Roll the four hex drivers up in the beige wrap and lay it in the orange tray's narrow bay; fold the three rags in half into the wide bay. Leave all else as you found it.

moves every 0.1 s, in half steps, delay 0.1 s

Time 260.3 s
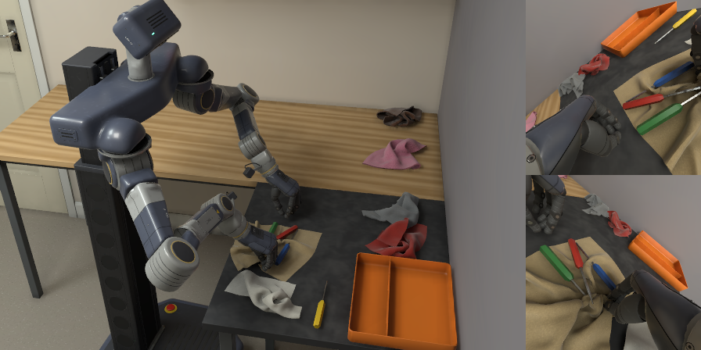C532 R498776573503600509600497498000t520545623i522559628m507545623r488547621l472549609e448710494 L514772625498600493406501535008t515465623i521442627m504443625r487439622l472440610e479718717

L482488479i500493498m500491500r500494500l501492500
L478494474498498498500t500503500l500494500
L474496470496496498500i500499499
L472498468494496498500
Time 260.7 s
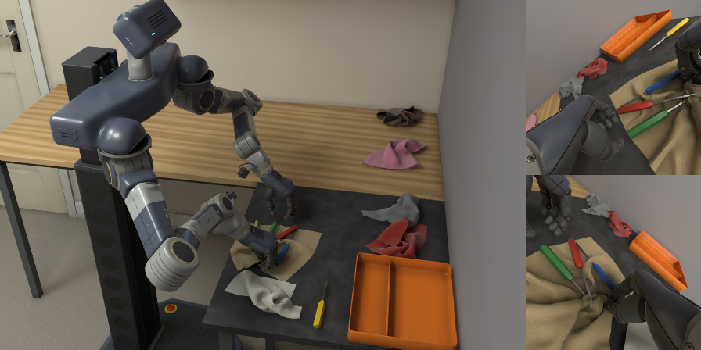C532 R498776573503600509600497498000t520545623i522559628m507545623r488547621l472549609e448710494 L510769619499600492406502534028t515475624i521431626m504432625r487431622l472430610e482722713

L473498466494496498500
L477500466496498498500
L482510469
L488520473
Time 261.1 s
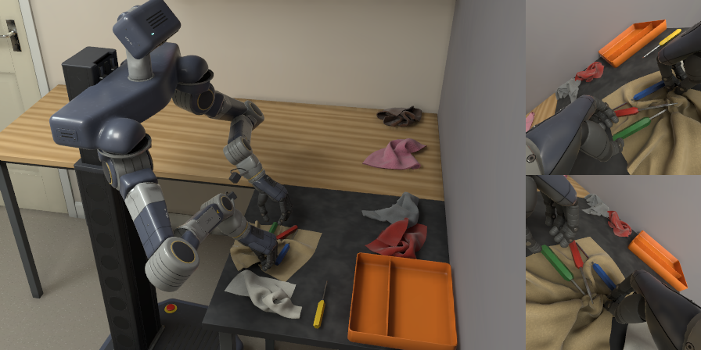C532 R498776573503600509600497498000t520545623i522559628m507545623r488547621l472549609e448710494 L505769612501599488405505532028t515475624i521431625m504432625r487431622l472429610e483730706

L493526483e505510484
L496530494e502502496
L498520500
hold
